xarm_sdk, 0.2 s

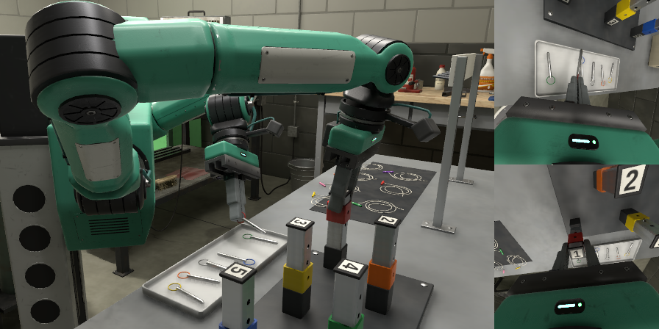R 433 -475 126, -12 12 -99, -71 -71 -1, 29. L 294 -358 65, -3 -59 -80, -71 -56 43, 1. Camera 163 -1027 354, 21 94 -28, 98 -21 1
right.set_servo_cartesian([432.5, -474.7, 126.3, -179.7, 9.8, -44.9])
right.set_gripper_position(228)
left.set_servo_cartesian([293.6, -357.6, 64.9, 151.6, -24.0, -39.4])
left.set_gripper_position(7)

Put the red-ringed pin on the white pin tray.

right.set_servo_cartesian([432.6, -474.6, 126.5, -179.6, 9.8, -44.8])
right.set_gripper_position(0)
left.set_servo_cartesian([286.0, -352.6, 51.4, 157.9, -23.8, -43.6])
left.set_gripper_position(0)
